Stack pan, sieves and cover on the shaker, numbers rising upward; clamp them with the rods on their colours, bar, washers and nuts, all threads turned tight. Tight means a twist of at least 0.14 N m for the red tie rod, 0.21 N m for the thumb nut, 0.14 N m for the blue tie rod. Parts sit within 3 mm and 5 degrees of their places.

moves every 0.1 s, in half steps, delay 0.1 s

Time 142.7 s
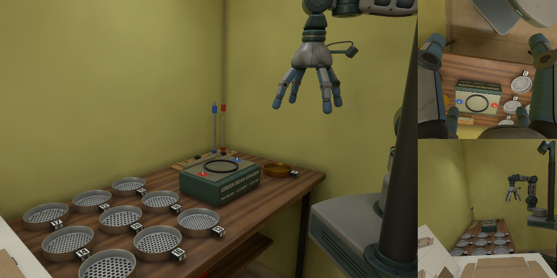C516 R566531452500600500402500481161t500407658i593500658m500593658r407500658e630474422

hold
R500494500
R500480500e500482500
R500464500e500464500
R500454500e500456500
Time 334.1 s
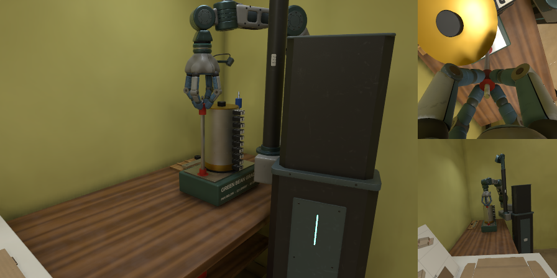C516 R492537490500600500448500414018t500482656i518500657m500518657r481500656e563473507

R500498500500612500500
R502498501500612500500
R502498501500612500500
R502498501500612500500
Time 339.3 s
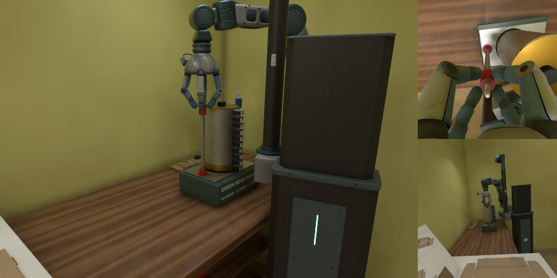C516 R492537490500600500600500496031t500475658i525500657m500525657r475500658e562472508

hold
R502498501500504500500t500505500i496500501m500496501r506500500
R501498498500510500500
R500500500500524500500t500506500i495500500m500495500r506500500
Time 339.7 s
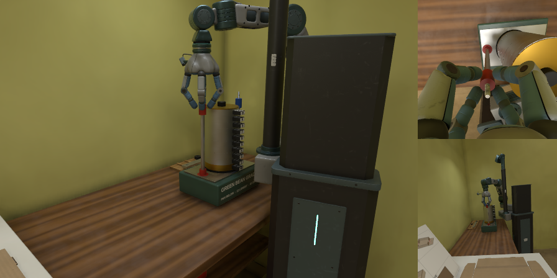C516 R492537490500600500600500496029t500476658i524500657m500524657r476500658e562472508

R500500500500540500500i494500500m500494500r506500500
R502500501500568500500t500500499i498500499m500494499r501500499
R502500501500596500500t500508496i488500494m500488494r513500493
R500502500500608500500t500517491i476500486m500477486r525500485
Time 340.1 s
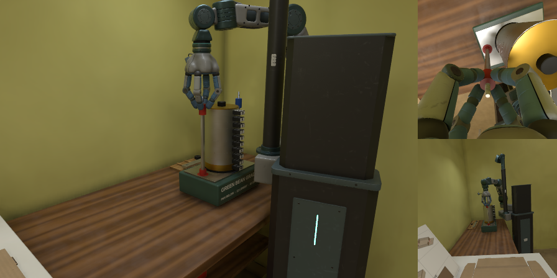C516 R492537490500600500594500465022t500480658i521500659m500520659r480500659e562471508

R500500500500612500500t500523487i468500479m500469479r534500478
R500498500500612500500i469500480e501508498
R500498500500612500500r532500479
R500498500500612500500t500521488
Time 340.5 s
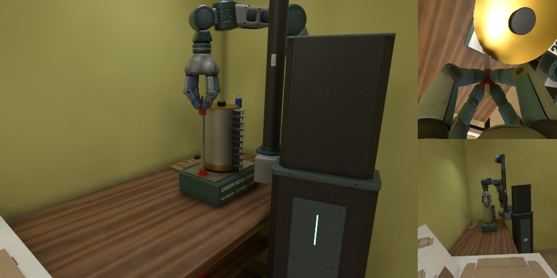C516 R492537490500600500539500408018t500482657i519500657m500518657r482500657e562472508

R500498500500612500500
R500498500500612500500
R501498498500612500500
R500498500500612500500
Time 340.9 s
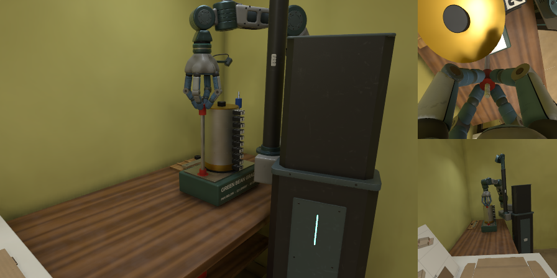C516 R492537490500600500457500410018t500482657i519500657m500518657r482500657e562472508

R500498500500612500500
R501498498500612500500e500510496
R500498500500612500500
R503498499500610500500
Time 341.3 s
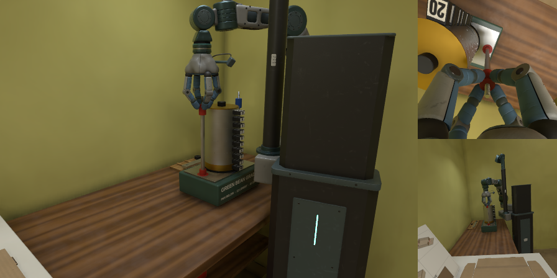C516 R492537490500600500404500471018t500481657i519500657m500518657r482500657e562473507

R500498500498610499500
R500498500500612500500
R501498498500612500500
R501498498499612502500
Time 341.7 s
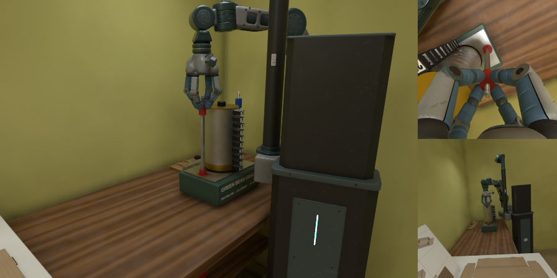C516 R492537490500600500414500551018t500482657i519500657m500518657r482500657e562475507

R500498500499612502500
R500498500500614500500
R500498500500616500500
R500498500500616500500e502498501
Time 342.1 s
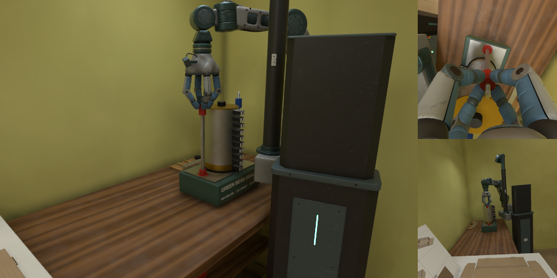C516 R492537490500600500479500598018t500482656i519500657m500519657r482500657e562475506

R501500503500608500500t500519490i470499481m499467479r533499479e500490504
R501500503500570500500m499466478r532499479
hold
hold
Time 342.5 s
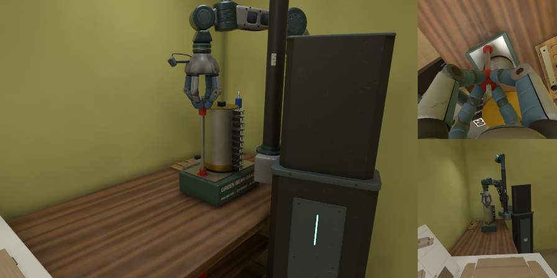C516 R492537489500600500546500589019t500484656i519500657m500521658r482500657e562474507

hold
Rt500509496i484500492m500481491r517500491
Rt500499500i499500500m500499500r499500500
Rt500498500i502500500m500502500r498500500
Rt500496500i504500500m500504500r496500500
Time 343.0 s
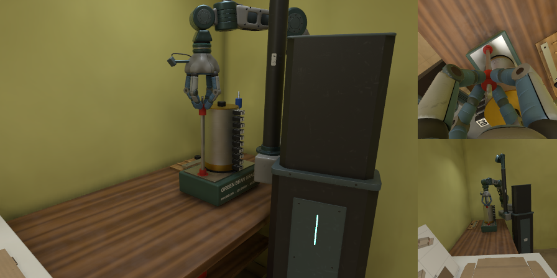C516 R492537489500600500548500588022t500483656i520500658m500523659r481500658e562474506

Rt500497499i504500499m500504499r497500499
Rm500502499
Rt500499500i501500500m500501500
Rr499500500
hold
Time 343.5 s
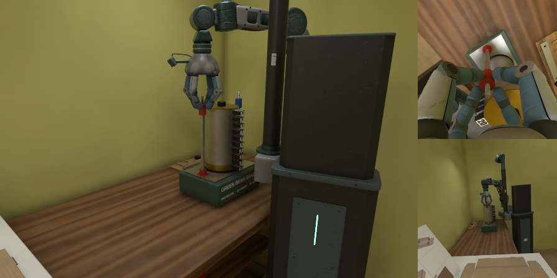C516 R492537490500600500549500587029t500478656i524500657m500526658r477500657e562474507

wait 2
Re501486506
Re499474509
Re497474508
Re497476505
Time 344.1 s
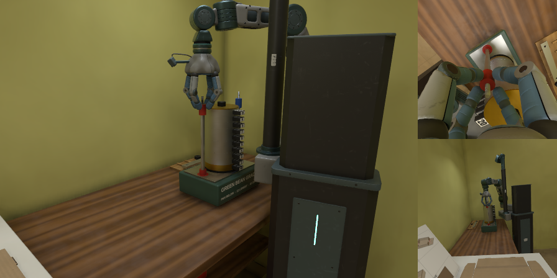C516 R492537490500600500549500587029t500478656i524500657m500526658r477500657e562472508

R500498500t500499501m500499500r498500501e498478503
Rt500498501i501500500e499480502
Rt500497501m500499499
Rr499500500
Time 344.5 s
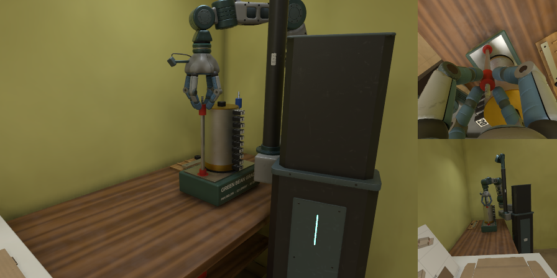C516 R492537490500600500549500587030t500477657i524500657m500526658r476500658e562467508

Re502486494
hold
hold
hold
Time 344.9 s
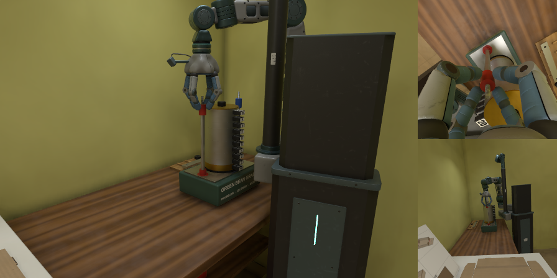C516 R492537489500600500549500587031t500475657i525500657m500525657r475500658e562464508

hold
R501478498t500493500i507500500m500507500r493500500
R501452498t500487500i513500500m500512500r487500500
R500430500
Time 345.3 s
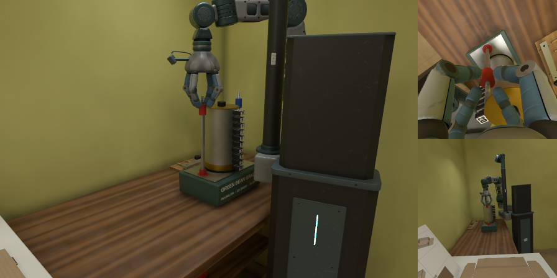C516 R492534490500600500549500587038t500471657i528500657m500528657r472500658e562464508

R498422503i507500500r493500500
R499430513
R498446532
R495478563
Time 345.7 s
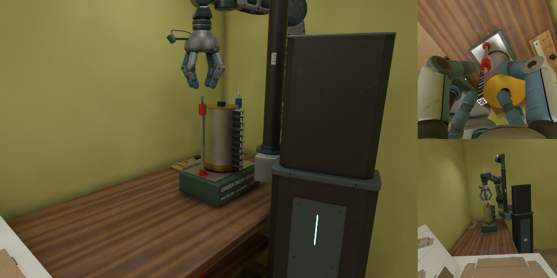C516 R492518492500600500549500587056t500462657i537500658m500537657r463500658e562464508

R491508592
R490532605
R490548605
R490558601
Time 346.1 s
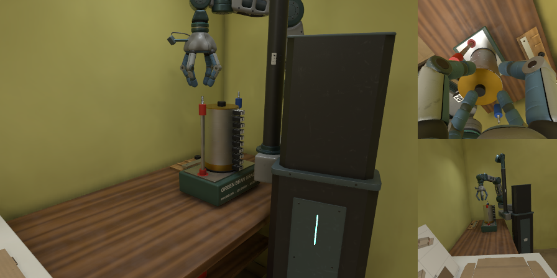C516 R490521511500600500549500587056t500462657i537500658m500537657r463500658e562464512

R492564597
R493572593502494501500
R492578590502486501500
R491582584502480501500
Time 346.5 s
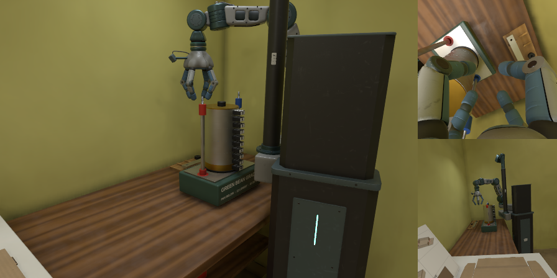C516 R488536532501600500546500589056t500462657i537500658m500537657r463500658e559467518

R493586578502476501500
R493590574500474500500
R494594569499474502500
R493600562501474503500
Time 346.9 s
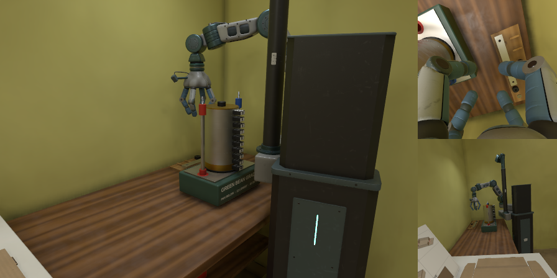C516 R486555549501600499530500596056t500462657i537500658m500537657r463500658e553472526

R495604556502476501500
R496606547502474501500
R496610540502474501500
R498610529502476501500
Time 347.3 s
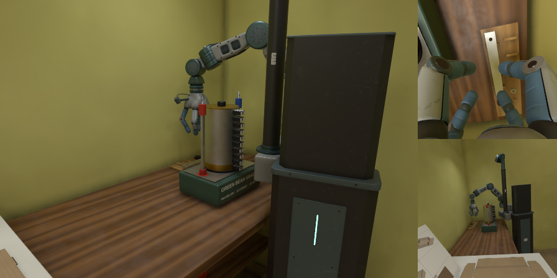C516 R485578560501600499511501599056t500462657i537500658m500537657r463500658e546481534

R497604519501478503500
R496584510501482503500
R498558503502488501500
R498530499502494501500
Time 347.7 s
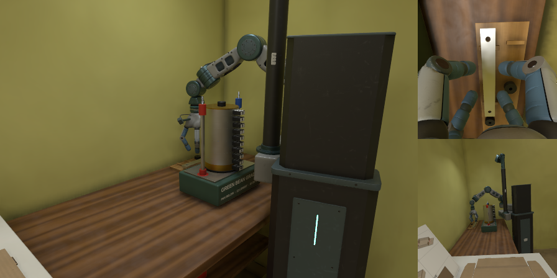C516 R485598564501600499496501600056t500462657i537500658m500537657r463500658e539491539

R500510500502498501500
hold
R501498498
R502498501
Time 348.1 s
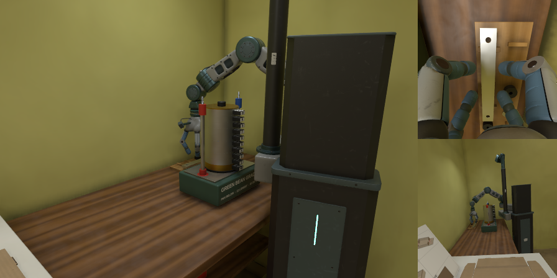C516 R485601565500600500495500600056t500462657i537500658m500537657r463500658e538493539

R512500515
R525504528
R532504535
R531504537
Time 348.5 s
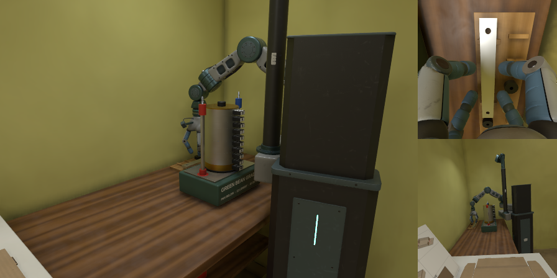C516 R488601568500600500495500600056t500462657i537500658m500537657r463500658e539493541

R530504536
R529504533
R519504522
R507506507
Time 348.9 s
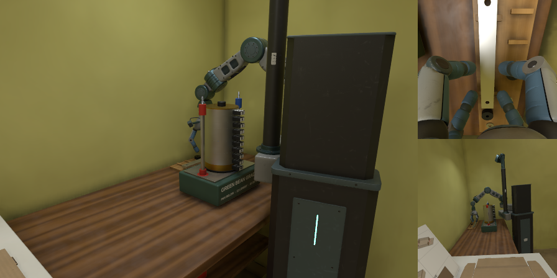C516 R495602576500600500495500600056t500462657i537500658m500537657r463500658e543493545

R500522500
R498538499
R500542500
R500536500
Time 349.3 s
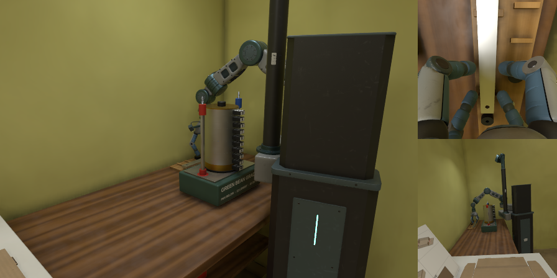C516 R495608576500600500495500600056t500462657i537500658m500537657r463500658e542496546

R501526498
R501520498
R500510500
hold
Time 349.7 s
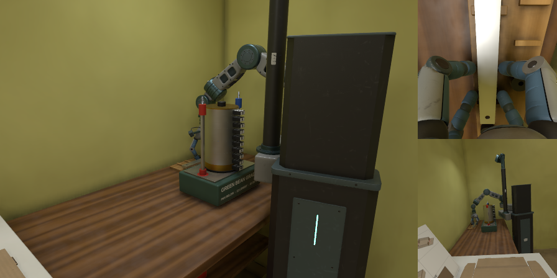C516 R495613576500600500495500600056t500462657i537500658m500537657r463500658e540500547

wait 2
Rt500505500i495500500m500495500r505500500
hold
Rt500505500i495500500r505500500
Rt500505500i495500500m500495500r506500500
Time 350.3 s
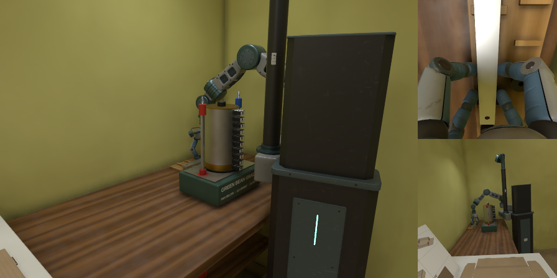C516 R495613576500600500495500600048t500467658i533500658m500533657r467500658e540500547

Rt500504499i494500498m500494498r506500498
Rt500511496i483500493m500483493r517500493
Rt500517492i472500487m500473487r527500487
Rt500519491i470500485m500471485r529500485
R499484497t500517492m500472486
R500458496i472500486
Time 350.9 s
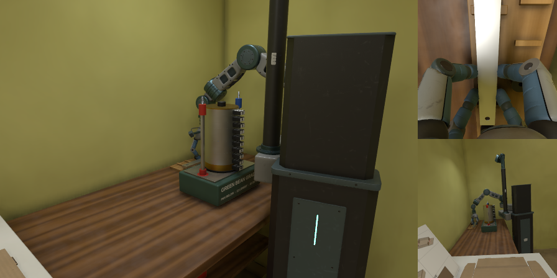C516 R495613576500600500495500600042t500470656i531500657m500531656r470500657e540500548

R504428490
R506400480
R509386468
R513382458
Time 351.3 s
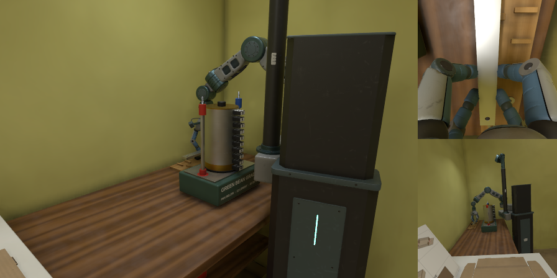C516 R495599574500600500495500600042t500470656i531500657m500530656r470500657e545491544

R515384450e554444456
R516386446e555450455
R518388443
R515390439
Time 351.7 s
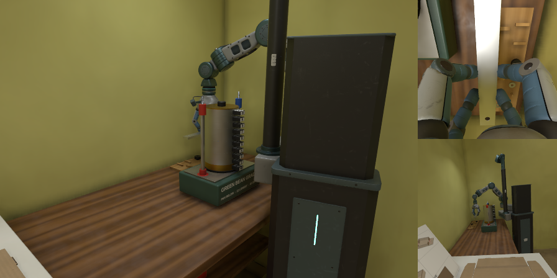C516 R498575564500600501495499600042t500470656i530500657m500530656r470500657e556477534

R518392435
R520392432
R519396429
R519398426
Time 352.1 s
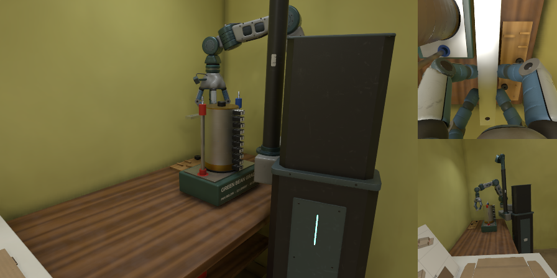C516 R502551550500600501495499600042t500470656i530500657m500530656r470500657e568468525

R521402423
R523404420
R524410414
R525420409
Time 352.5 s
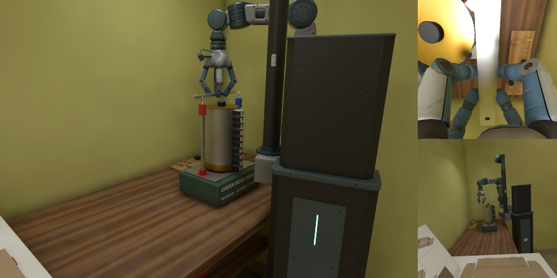C516 R507530534500600501495499600042t500470656i530500657m500530656r470500657e578464518

R524444414
R521480426
R515512448
R508536469
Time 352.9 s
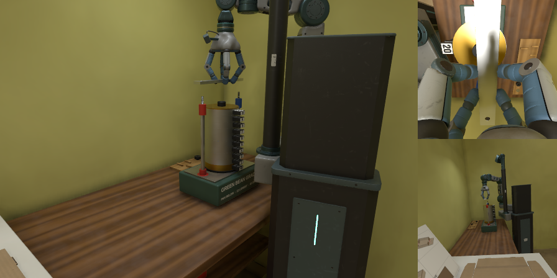C516 R512519516500600500495500600042t500470656i530500657m500530656r470500657e584463515

R501534487
R500516496
Ri471501486r527501487
hold
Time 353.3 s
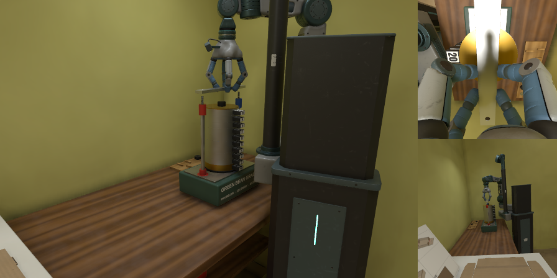C516 R513525512500600500495500600042t500470656i530500657m500530656r470500657e585463515

hold
R499502502499502502500
R499504502
R500510500500502500500i471501485m501472486r527501486
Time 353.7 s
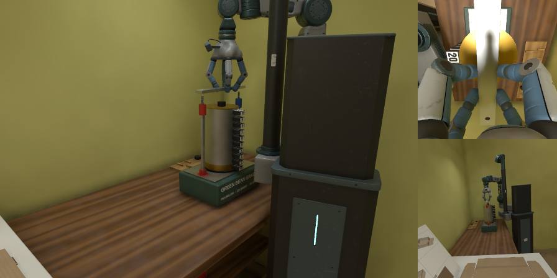C516 R513526512500600500495500600042t500470656i530500657m500530656r470500657e585463515

R500516500
R500516500
R500510500
Rt500516493i471501485m501472486r527501486
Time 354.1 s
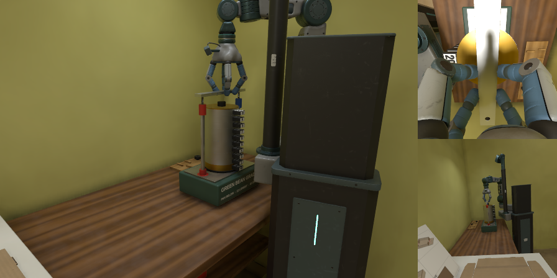C516 R513529512500600500496500600042t500470656i530500657m500530656r470500657e585463515

R500502500i471501485m501472486r527501486
Ri471501485m501472486r527501486
Ri471501485m501472486r527501487
R501500498i471501485m501472486r527501487
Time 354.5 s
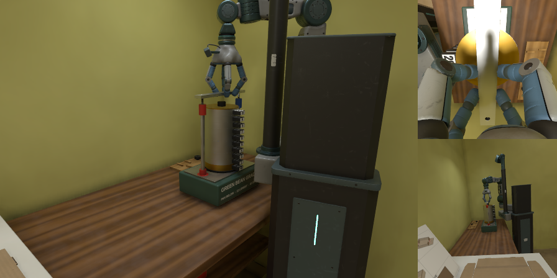C516 R513530512500600500496500600042t500470656i530500657m500530656r470500657e585463515

R501512498i471501485m501472486r527501487
R500524500i471501485m501472486r527501486
R502526501i471501485m501472486r527501486
R502518501i471501485m501472486r527501487
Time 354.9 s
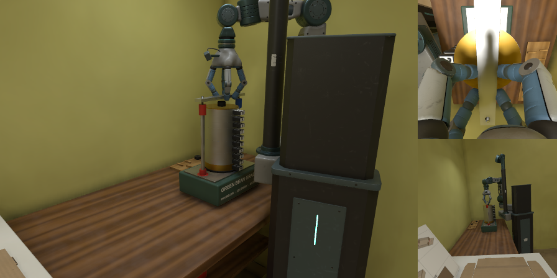C516 R513533512500600500496500600042t500470656i530500657m500530656r470500657e585463515

R500508500i471501485m501472486r527501487
Ri471501485m501472486r527501487
Ri471501485m501472486r527502486
Ri471502485m501472486r527502486
Rt500512495i478501490m501479491r521501491
Rt500504498i492500497m500493497r507500497
Rt500499500i501500500m500501500r499500500
Rt500497500i503500500m500503500r497500500
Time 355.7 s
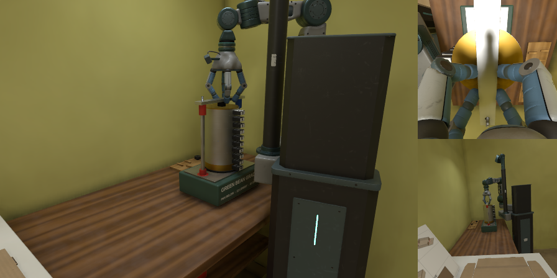C516 R513535512500600500496500600044t500469656i532500657m500532657r469500657e585463515

R501502498t500497500i503500500m500503500r497500500
hold
R500498500
R500484500
R500468500
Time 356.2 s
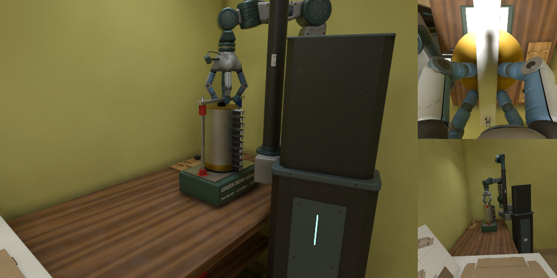C516 R513535512500600500496500600050t500466656i534500657m500535657r466500657e585463515

R500460500
R500464500i501500500r499500500
R500478500t500498500i502500500m500501500r498500500
Rt500498501m500502501
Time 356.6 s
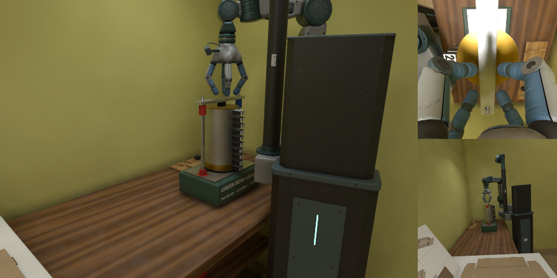C516 R513528512500600500496500600050t500466656i535500657m500535657r466500657e585463515

Rt500498501
hold
R502496501t500505500i495500500m500495500r505500500
R502476504t500512500i489500500m500488500r511500500
R502456511t500512500i489500500m500488500
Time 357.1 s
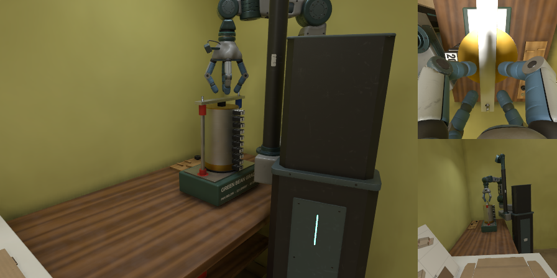C516 R513526512500600500496500600053t500464657i536500657m500536657r465500657e585463515

R502450530t500507500m500493500
R506460554t500505498i492500497m500492497r508500497
R511492579t500503500i497500500m500497500r503500500
R514524597t500504498i494500498m500493497r506500498
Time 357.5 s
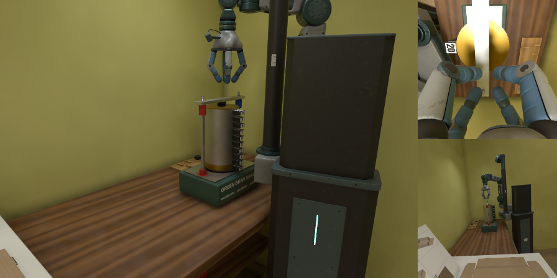C516 R514517519500600500496500600029t500476657i524500657m500524657r475500657e585463515

R514548601t500510496i485500494m500484493r514500494
R512560600t500501500i499500500m500498500r501500500
R512568596t500505499i493500497m500492497r508500497
R513572591t500497502i503500503m500504503r497500503
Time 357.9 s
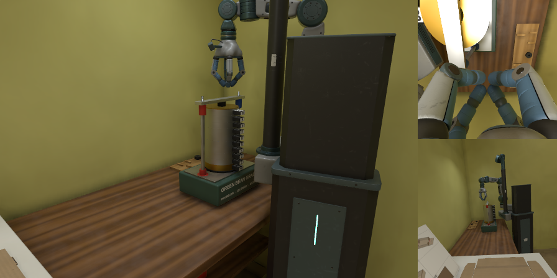C516 R516526540500600499496501600011t500484654i514500653m500513653r485500653e585464518

R511576587502498501500t500496503i506500504m500508504r494500504
R512578586502492501500t500494503m500509504
R510580585502478501500t500497501
R510582585502462501500
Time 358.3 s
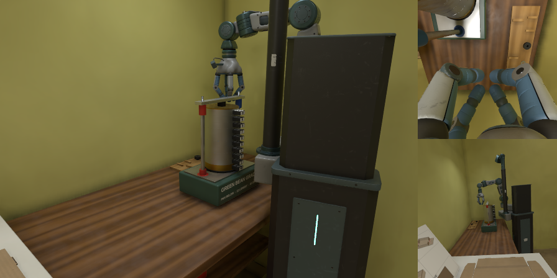C516 R519542559500600499493501600022t500479658i520500657m500519657r480500657e581466525

R509584582502448501500r499500500
R510584580502440501500i501500500
R509586579502436501500
R510588577502436501500
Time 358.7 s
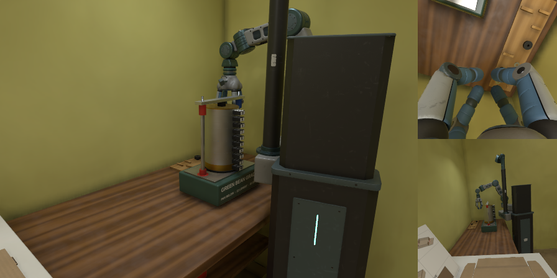C516 R521560577500600499459501591025t500478657i522500658m500522657r478500657e574471535

R508588576503436502500
R508590576503436502500
R507592574502436501500
R507592571502436501500
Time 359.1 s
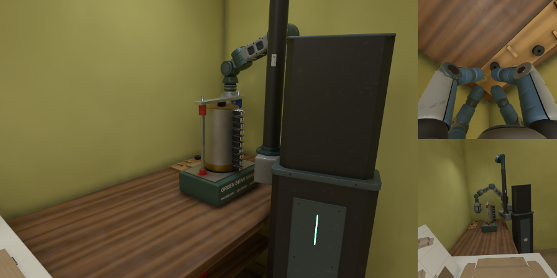C516 R523579594500600499422500563025t500478657i522500658m500522657r478500657e568482548

R507592566503436499500e481572552
R506588558503442499500e485576545
R504574543502456501500
R501552524502472501500
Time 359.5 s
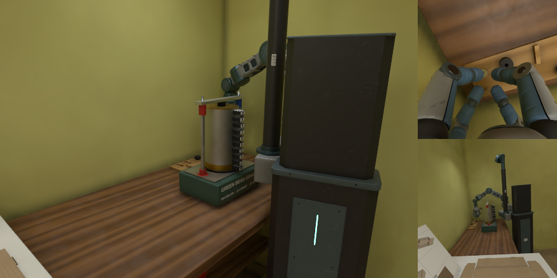C516 R525599608501600499402501522025t500478657i522500658m500522657r478500657e564497560

R498526511503486502500
R499508502
hold
hold
